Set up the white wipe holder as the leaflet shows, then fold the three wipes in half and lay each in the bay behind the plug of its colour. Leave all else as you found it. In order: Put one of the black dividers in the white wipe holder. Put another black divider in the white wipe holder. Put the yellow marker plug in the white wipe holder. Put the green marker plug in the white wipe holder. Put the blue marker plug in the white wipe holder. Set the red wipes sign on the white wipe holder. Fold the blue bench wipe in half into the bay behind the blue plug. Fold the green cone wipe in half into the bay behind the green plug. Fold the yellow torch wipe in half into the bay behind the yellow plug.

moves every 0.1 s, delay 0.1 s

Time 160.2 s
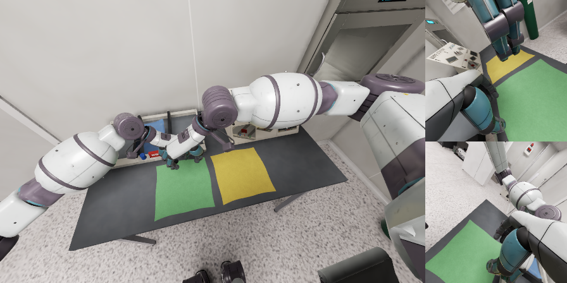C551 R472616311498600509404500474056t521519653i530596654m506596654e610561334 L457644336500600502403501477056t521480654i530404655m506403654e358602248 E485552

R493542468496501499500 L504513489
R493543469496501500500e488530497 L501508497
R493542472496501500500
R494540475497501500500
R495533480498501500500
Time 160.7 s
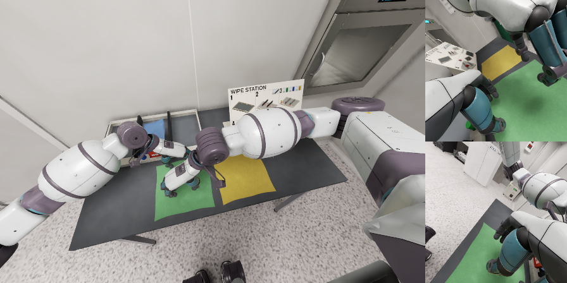C551 R469639294499600501403500476056t521519653i530596654m506596654e604578331 L458647333500600502403501477056t521480654i530404655m506403654e358603246 E485552

R497525487498501500500
R498516494
R500509498
hold
R500501500
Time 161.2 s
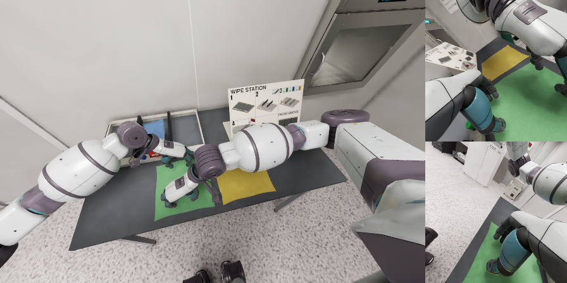C551 R468647291499600500403499476056t521519653i530596654m506596654e603584329 L458647333500600502403501477056t521480654i530404655m506403654e358603246 E485552

hold
hold
R498508502500501499500 L502509503500501500500
R496515504499502499500 L503518506500502500500
R496516504499502499500 L503520506500502500500
R498512503 L502514504
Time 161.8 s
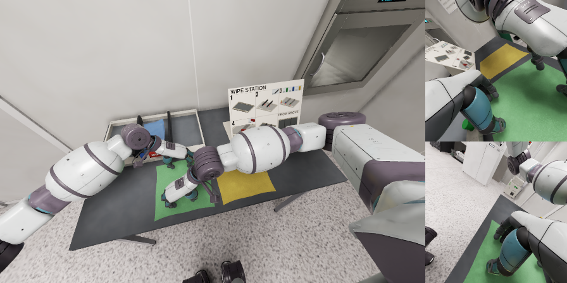C551 R466652292501600499402500479056t521519653i530596654m506596654e601587329 L459653334500600501402501479056t521480654i530404655m506403654e360606247 E485552

R499509500 L500510501
R500506500500500500500e499500501 L500507499
R500504500 L500504499
L500503500
R500502500
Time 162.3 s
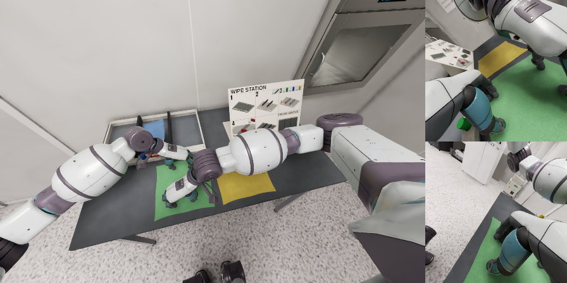C551 R466655292501600499402500479056t521519653i530596654m506596654e601588329 L459656335500600502402500479056t521481653i530404655m506403654e361607247 E485552

hold
hold
R501502501t500506500i500497501m500497501 Lt501497500i500504500m500503500
R502502501t500507500i500496501m500496501 L501503501t500495500i500505500m500505500
R503503501t500507500i500495500 L502503501
R503503501t500505500i500493500m500498500 L502503501i500506500m500505500
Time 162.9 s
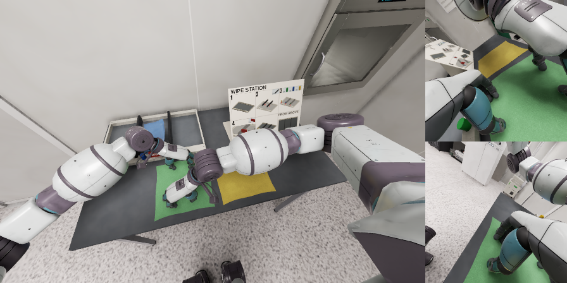C551 R466654292500600499402499479049t522525653i530593655m506596655e602588329 L460656335500600502402500479054t521482654i530406655m506408654e362607247 E485552

R504503501t500504500i500493500m500499500 L503503501t500493500i500506500m500505500
R505503502t500504500i500494500 L503503501i500506500m500505500
R505503502t500504500i500493500m500498500 L503503501i500507499m500505500
R504504502t500504499i500492499m500498499 L503503501t501492499i500507499m500505500
R504504501t500504499i500492499m500499499 L503503501i500507499m500505500
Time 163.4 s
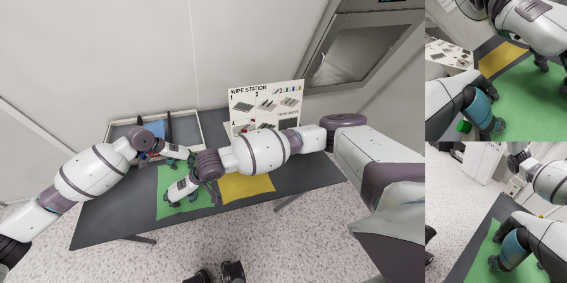C551 R467654293499600499402499478040t522531653i529586655m506597655e603587328 L461656335500600502402500479046t521480654i530414654m506415654e362607248 E485552

R505503502t500504500i500496499 L504502501i500504500m500505500
R505503502t499502500 L505502501t501492499i500504500m500505500
R505503502 Lt500492499i500503500m500505500
R505503501t500502500i500496499 L504502501t500493500i500504500m500505500
R505503501t500502500i500496499 L504503501t500493500m500505500
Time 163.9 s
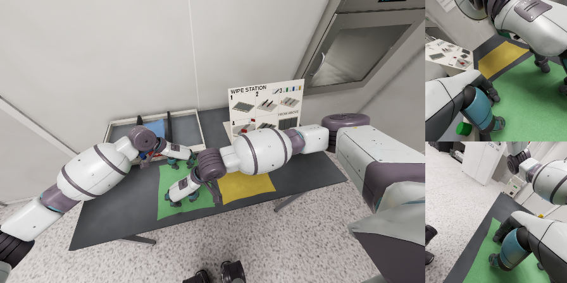C551 R469654293500600498402499479037t521535653i530587655m506597654e605586328 L462656335500600502402500479035t521477653i530420654m506423654e363608249 E485552

R504504501i500497499 Lt500493500i500503500m500505500
R504503501t500502500 L503503501t500491499i500504500m500505500
R505503501t500502500i500498499 L504503501t500490499m500505500
R505503501 L505503501t500489499i500504500m500505500
R505503502t500502500i500498499 L505503501i500504500m500505500
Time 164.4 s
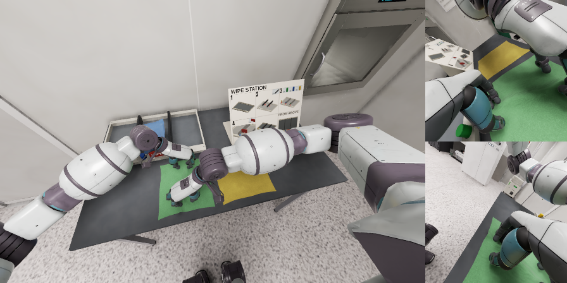C551 R470655293500600498402499479035t522538653i530590655m506597654e606586327 L463656336499600502402500479028t521476654i530425654m506430655e364608250 E485552

R505503502i500499500 L504503501t501489499i500504500m500505500
Rt500501500 L504503501t501489499i500504500m500505500
R504504501t500501500i500499500 L504503501t501489499i500504500m500505500
R505504501 L505503501t501489499i500504500m500505500
R505503501 L505503501t501489499i500505500
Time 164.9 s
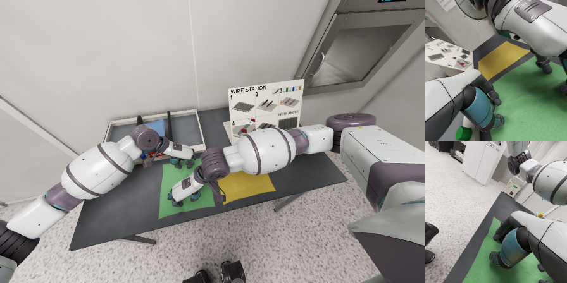C551 R472655293500600498402499479034t522540653i530594655m506597654e608585327 L465656336499600502402500479017t521471654i530431655m506438655e365609250 E485552

R504503501i500498499 L504503501t501489499i500505500
R504504501t499501500i500498499 L504503501t501489499i500505500
R505503501i500498499 L504503501t500489499i500505500
R505503501t500497500i500498500 L504503501t500489499i500505499
R504503501t500503499i500494500m500497500 L505503501t500489499
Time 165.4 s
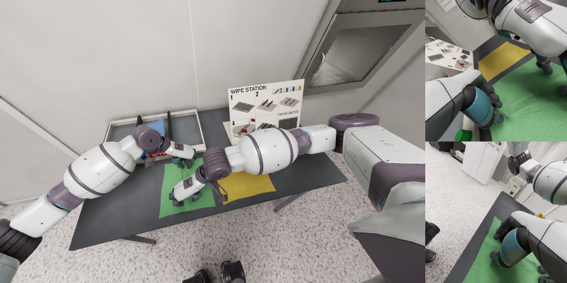C551 R473655294500600499402500479034t522542652i530597654m506597654e609585326 L466656336500600502402500479005t521464654i530438655m506440655e365609251 E485552

R504503501t501509497i500489499m500495499 Lt500489499
R505503501t501512496i500487498 L504503501t501489499
R505503502t501509497m500497499 L504503501t501488499
R499500501500500500500t501505499i500491499m500498500 L500500500500500500500t501488498
Rm500498500 L498501500t501487498
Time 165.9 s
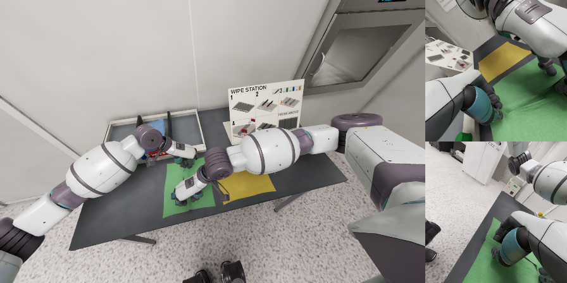C551 R474655294500600498402499479015t523553649i530585653m506591653e610585325 L467656336499600502402499479000t521457655i530440654m506439655e366609252 E485552

Rt500502500i500496500m500498500 Lt501493498i500499500m500501499
Rt500503500i500497500m500497500 L500501500t501493498i499501500m500502499
Rt500504499i500497499m500497500 Lt501493498
Ri500497499m500497500 Lt501490497i499505498m500504498
Rt498486504i500505501m500502501 Lt501485495i500509496m501505497
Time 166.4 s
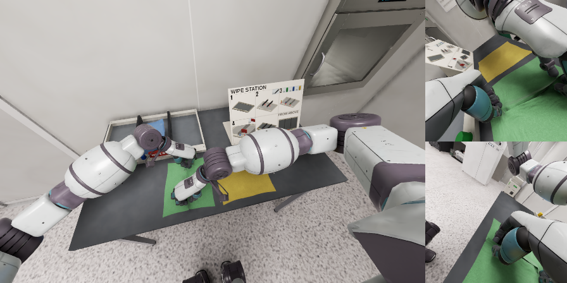C551 R473655294500600499402499479007t523557649i529580653m506588653e609585326 L467656336499600502402500479000t522452654i529438655m506439655e366609251 E485552

Rt498488505i500502502m500499501 Lt502482494i500511496m501506497
Rt499491504m500497501
R500502499
R501503500t500503500i500496500m500495500
R501504500i500496500m500495500
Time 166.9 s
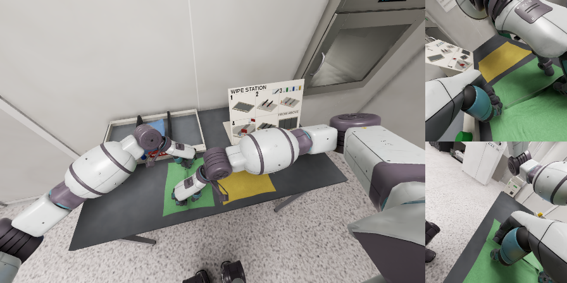C551 R473655294500600499402499479016t521546653i529581654m506585654e609585326 L467656336500600502402500479000t521450653i531439654m506439655e365609251 E485552

Ri500496500m500495500
Rt500503500i500496500m500495500
Ri500496500m500495500
Rt501504500i500496500m500495500
Rt501505500i500496500m500495500
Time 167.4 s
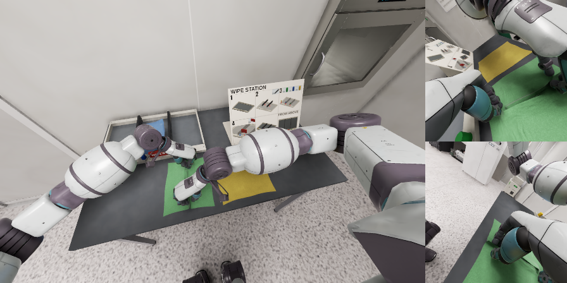C551 R474654294500600499402500479008t521548654i529575654m506577654e609585326 L467656336499600502402500479000t521450653i531439654m506439655e365609251 E485552

Ri500496500m500495500
Rt500506499i500495500m500495500
Rt500507499i500495500m500495500
R499504500i500495500m500495500
R499503500i500494500m500495500
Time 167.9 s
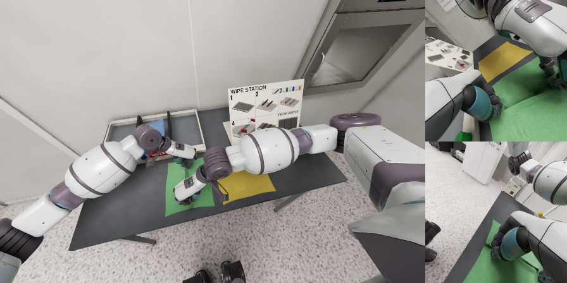C551 R474654294500600499402500479000t521549655i529570655m506570655e609585326 L467656336499600502402500479000t521450653i531439654m506439655e365609251 E485552

Ri500493500m500495500
R499502500i500493499m500494499
Ri500492498m500494499
Rt501509497m500498499
Rt502518494i500488496m501497498
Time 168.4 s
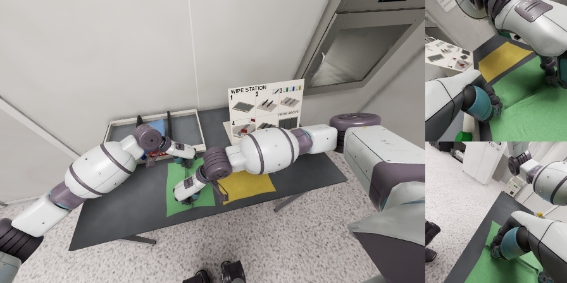C551 R473654294500600499402500479000t520548655i530566656m505564655e609585326 L467656336500600502402500479000t521450653i531439654m506439655e365609251 E485552

Rt503527490i499482493m501494496
Rt504531488i499480492m501493496
hold
hold
R500501500 L500500500
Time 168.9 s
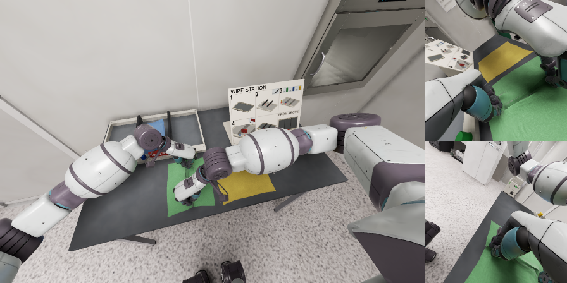C551 R473654294500600499402500479000t521551654i534563655m506564654e609585326 L467656336500600502402500479000t521450653i531439654m506439655e365609251 E485552

R500498500 L500497500t502488496i499506498m500502498
R500494500 L499493500t501502499i500492501m500489500
R500491500 L499491500t500518500i500480501m500479500
R500491500 L499492499t500523501i500475502m500472502
R500491501 L499493499t500519501i499478499m500481500
R500492501 L499494500
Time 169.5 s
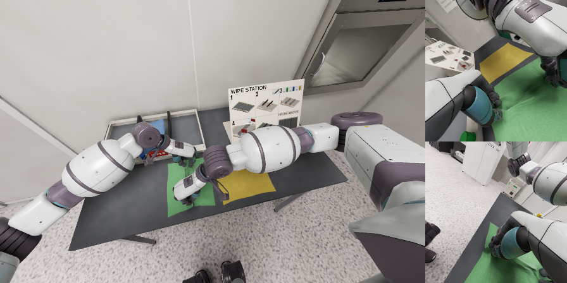C551 R474651294500600499402500479000t521551654i534563655m506564654e610583326 L466652336500600502402500479029t521467654i531420656m506416656e364608252 E485552

R500494500 L498495500
R500496499 L498496499
R500497500 L497497499
R500498500 L497498500
hold
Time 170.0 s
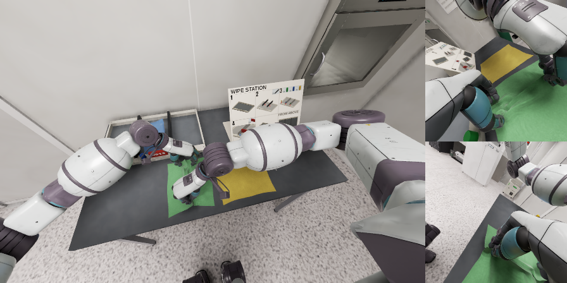C551 R474648294500600499402499479000t521551654i534563655m506564654e610582327 L465650336500600502402500479041t521473654i530412655m506412654e364607251 E485552

hold
hold
hold
L501507499
L501514499
L501514500
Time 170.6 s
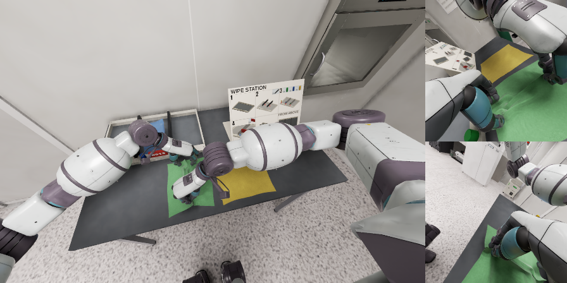C551 R474648294500600499402499479000t521551654i534563655m506564654e610582327 L465652336500600502402500479041t521473654i530412655m506412654e364608251 E485552

L501510500
L500507500
L500507500
L500504500
L500503500
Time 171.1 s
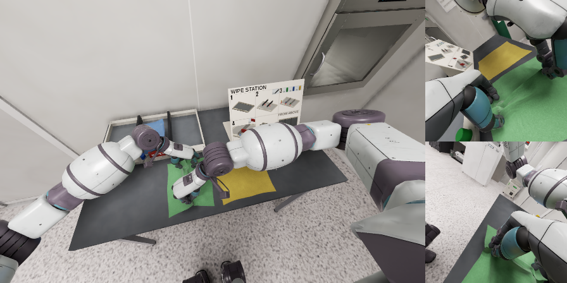C551 R474648294500600499402500479000t521551654i534563655m506564654e610582327 L465656336500600502402500479041t521473654i530412655m506412654e365609250 E485552

Lt501499499
hold
L500503500500500499500
Li500499500
hold
Li500502500m500501500
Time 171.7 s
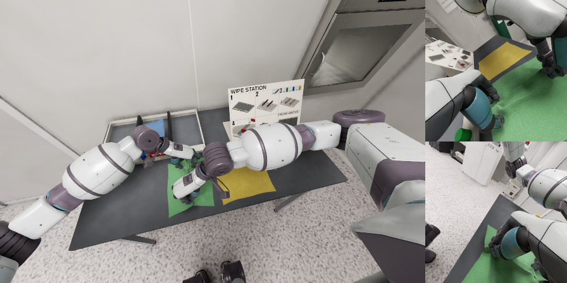C551 R474648294500600499402500479000t521551654i534563655m506564654e610582327 L465656336501600502402501479040t522472653i530412655m506412654e365609250 E485552

L500503500t500497501i500505500m500505500
hold
Lt500496500i500506500m500505500
Lt500494500i500506500m500505500
Lt500494500i500506500m500505500
L500503500i500507500m500505500
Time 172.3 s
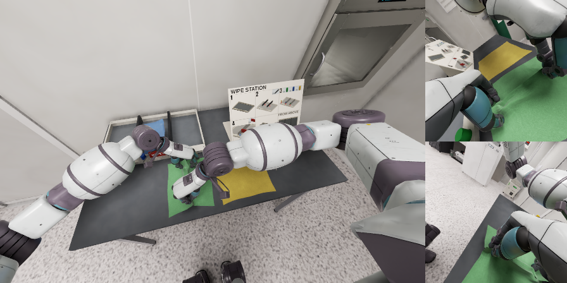C551 R474648294500600499402500479000t521551654i534563655m506564654e610582327 L465656336500600502402500479033t521471654i530418655m506418654e365609250 E485552

Lt500492499i500507499m500505500
Lt500492499i500506500m500505500
Lt500491499i500506500m500505500
Li500505500m500505500
L501502500t500491499i500507499m500505500
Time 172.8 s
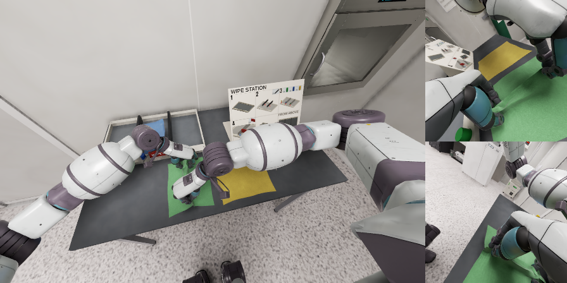C551 R474648294500600499402500479000t521551654i534563655m506564654e610582327 L465656336500600502402500479021t521468654i530428655m506426654e365609250 E485552

Lt500491499i500507499m500505500
Lt500491499i500506500m500505500
L501503500t500491499i500505500m500505500
Lt500491499i500505500m500505500
Lt500491499i500504499m500505500
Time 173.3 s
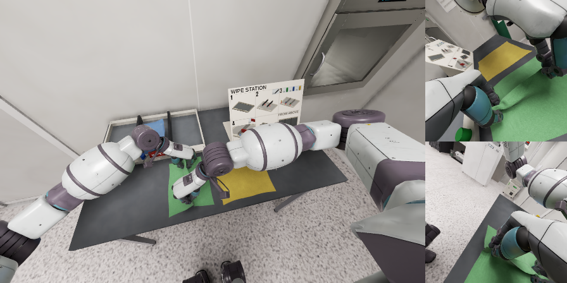C551 R474648294500600499402500479000t521551654i534563655m506564654e610582327 L465656336500600502402500479007t521463654i530436655m506434655e365609250 E485552

Lt500490499m500505500
L502503501t500489499
Lt500488499
Lt501488497i500501500m500502499
L501503501t501481495i500504499m500504498
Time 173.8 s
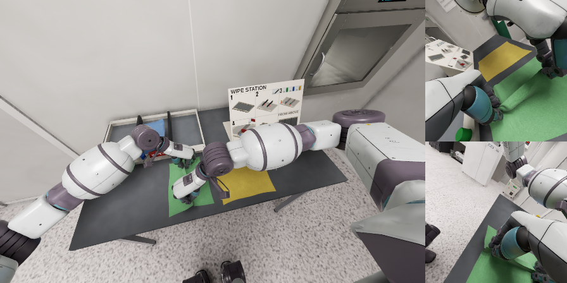C551 R474648294500600499402500479000t521551654i534563655m506564654e610582327 L465656336500600502402500479001t521461656i529442653m506438655e365609250 E485552

Lt502475492i500509497m500506497
L501502500t502474492i499510496m501506497
Lm501506497
hold
L501503500
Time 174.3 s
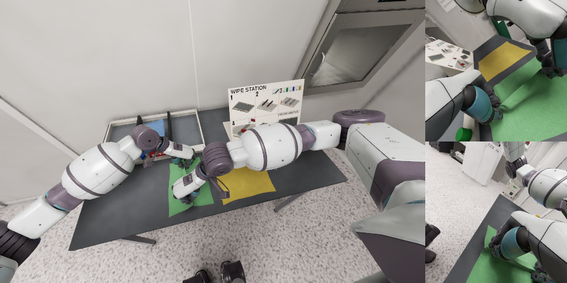C551 R474648294500600499402500479000t521551654i534563655m506564654e610582327 L465656336500600502402500479000t521460655i529441654m506439655e365609250 E485552

hold
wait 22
R500498500t503526491i495485494 L501501500t502475492i500509496
R500497500t503524491i495486494m500494497 L501499500t502476492
R500499501t503522492i495487495 L501494501t502476493i500508497
R500502500 L500489500
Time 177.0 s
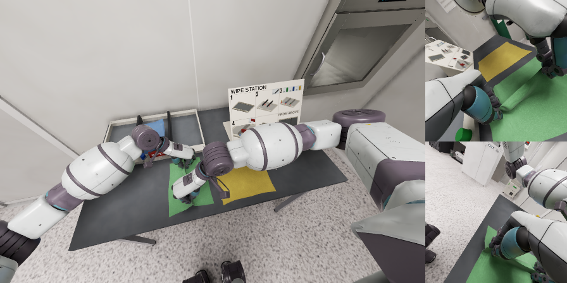C551 R474647293500600499402499479000t520551654i533564655m506564654e610582327 L465655336500600502402500479000t521460655i529443653m506439655e365609250 E485552

R500501500t503521493m500495498 L500484500t502476493m500505497
R500497500t504520493i498487495 L500481500
R500491500m501495498 L500480500
R500487500 L500483499
R500489500 L500489500m501505498
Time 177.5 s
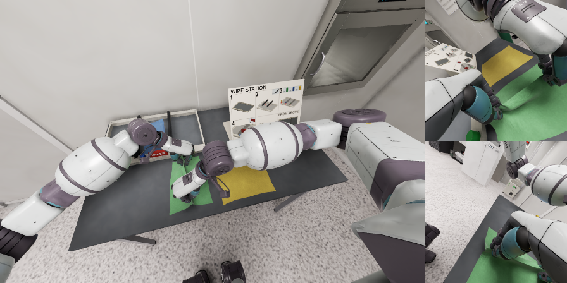C551 R474645294500600499402500479000t519551654i531563655m505564654e610580327 L465646336501600502402501479000t521460655i529441654m505439654e363606252 E485552

R500494500 L500495500
R500498500 L500499500
hold
Rt504520494i498488496
L500500500
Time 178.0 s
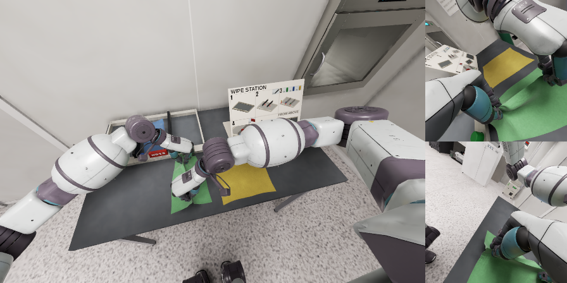C551 R474642294500600499402500479000t519551654i531563655m506564654e610580328 L465644336501600502402501479000t521460655i529441654m506439655e363605252 E485552

R499499500 L500499500
R498493501 L498493501
R496485502 L496485502500500501500
R495476504e493485509 L494475504
R493469508501500500500e493481512 L492468507
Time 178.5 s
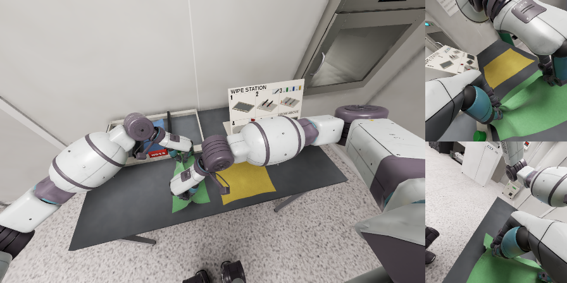C551 R473638294500600499402500479000t519552654i530565656m506565655e608576330 L464639336500600502402500479000t521460655i529441654m506439655e362603254 E485552

R490465515e491479512 L488464514501500501500
R488465520e489478513 L486465519501500501500
R485466525 L484465524502500500500
R483469528 L482469526502500500500
R481472531 L480472529503500501500
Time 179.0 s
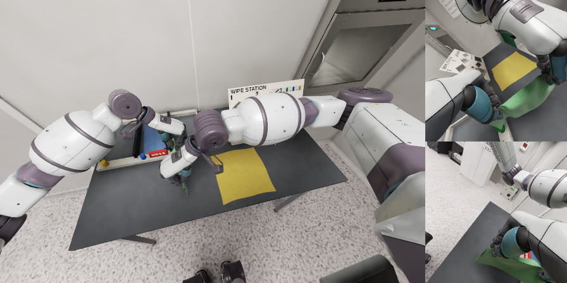C551 R466619304500600500402500478000t519552654i530565656m506565655e602565337 L457620346499600504402500479000t521460655i529441654m506439655e360594261 E485552

R480477532 L478476531503500501500
R477485534 L476485533502499501500
R475492536501499500500e477493510 L473491535503499501500
R474498537e476495510 L472497536
R473499537e475497509 L471498536503500501500
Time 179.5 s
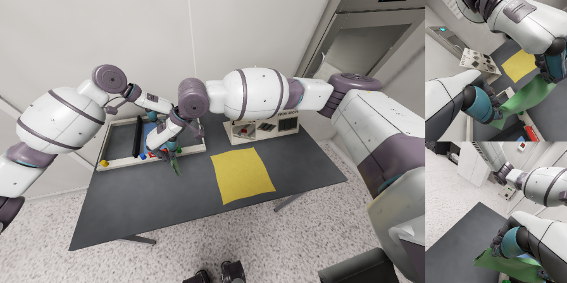C551 R454611323500600500403500478000t519552654i530565656m506565655e590560343 L443611364498600509402500478000t521460655i529441654m506439655e362588268 E485552

R473501537e475501508 L472501536503500501500
R474501537e475501507 L473500537503499501500
R478506538e477503505 L476505537503499501500
R482509539e480505504 L480508538
R486513540e483506503 L484512539503500501500
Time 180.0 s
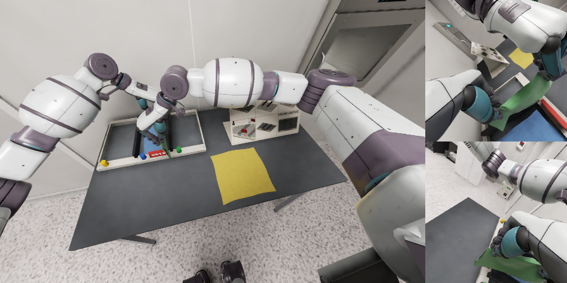C551 R440612343500600500403500477000t519552654i530565656m506565655e577561346 L429612384497599513402500478000t521460655i529441654m506439655e367585277 E485552

R490517540e485508501 L488517539
R493517537e487508500 L491517538502499501500
R496516534e489508500 L494516535503499501500
R500518529e493509500 L499518529
R505517525e498508499 L504517525
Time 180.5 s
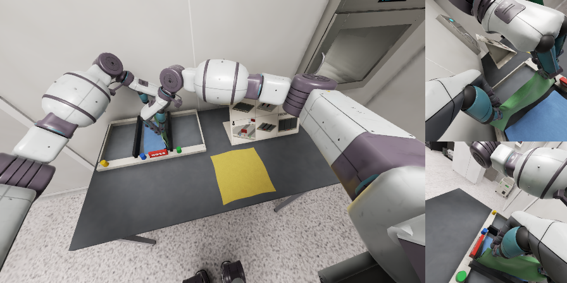C551 R436621363500600499403500477000t519552654i530565656m506565655e570566346 L423621404497599516403500478000t521460655i529441654m506439655e377583288 E485552

R512516519e506508497 L512517520
R519516513500499500500e512508495 L518518514
R522518509e516508495 L522518509501500501500
R522518506e518507494 L522518507
R522519504501500500500e518508494 L522519505
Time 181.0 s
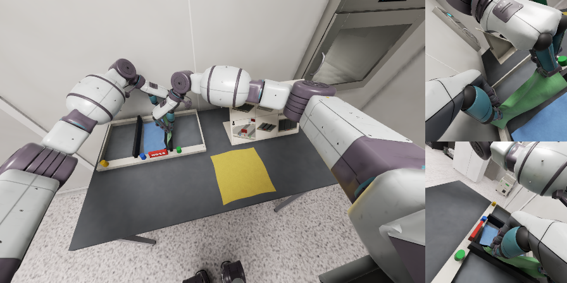C551 R444630372500600499403500477000t519552654i530565656m506565655e576570344 L431630413496599517403500478000t521460655i529441654m506439655e386586294 E485552

R522517505e518507494 L522517506
R522520504e516508493 L522519505
R522519506e515508493 L521519505
R522518506e515507493 L522518505501500500500
R523519504e516507493 L523520504
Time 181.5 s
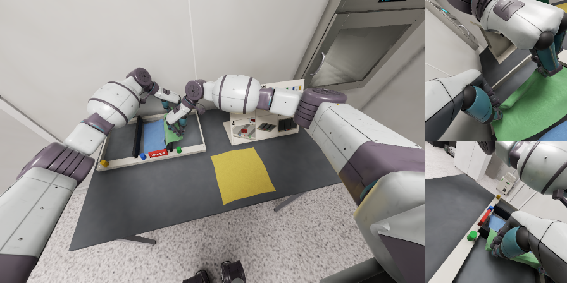C551 R456640375500600500403500477000t519552654i530565656m506565655e585575341 L443640416495598517403499478000t521460655i529441654m506439655e395590297 E485552

R523516505e516506493 L523516506
R523515505e515505493 L523514506
R521512505e514504494 L521513505
R517508504e511502495 L517509504
R512506502e508502496 L512506502
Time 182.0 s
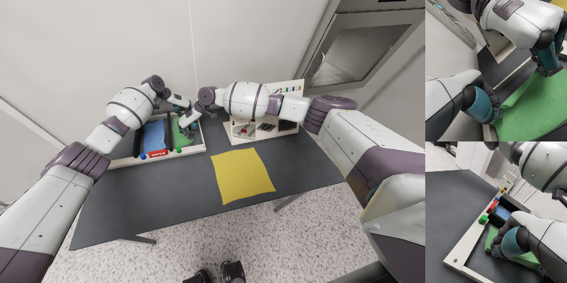C551 R467648377499600500403500477000t519552654i530565656m506565655e592577337 L455649418495598517403499478000t521460655i529441654m506439655e403592300 E485552

R508504501e505501498 L507503502
L504502501
hold
hold
hold
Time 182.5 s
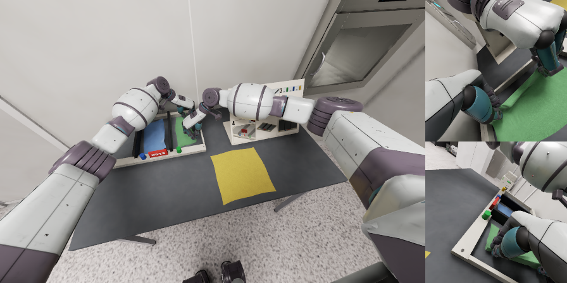C551 R470649378500600500403500477000t519552654i530565656m506565655e594577336 L458650419495598517403499478000t521460655i529441654m506439655e405592301 E485552

L502501500498499506500
L503501501497497513500
L505500502497497516500
L504502501496497516500
L504501501497498513500
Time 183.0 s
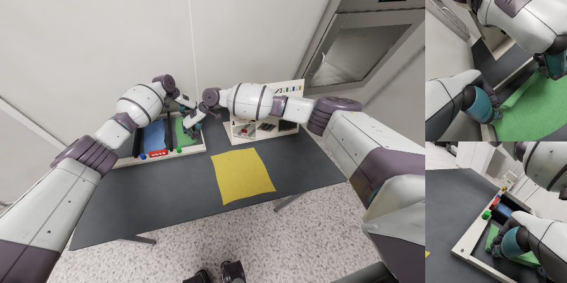C551 R470649378500600500403500477000t519552654i530565656m506565655e594577336 L458650419477597513405481475000t521460655i529441654m506439655e409587306 E485552

L502500500498498509500
L500500500499499505500
R500500500
hold
hold
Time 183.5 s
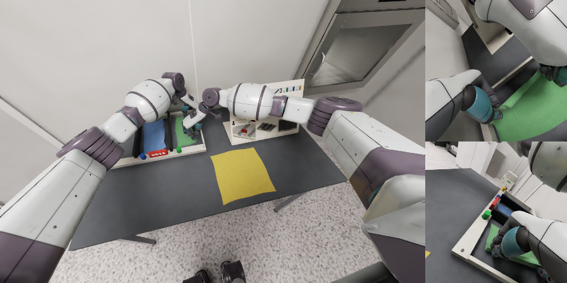C551 R470649378500600500403500477000t519552654i530565656m506565655e594577336 L459650419466593510409469473000t521459655i529441654m506439655e412585308 E485552

R499500500t504515495i500490497m500498499 Lt502481494i500504498m500502498
R497499500t503496499i500507500m500512500 Lt501497497i501485503m499487500
R496499499t503480500i500524500m500523501 Lt500515499i501470502m499469502
R496499499t504475500i499529500m500528501 Lt500522499i500465501m500468500
R496498499t501470499i500524499m500520500 Lt500523500i500473498
R497497499t500482499i500513499m500512499 Lt500511500m501490499
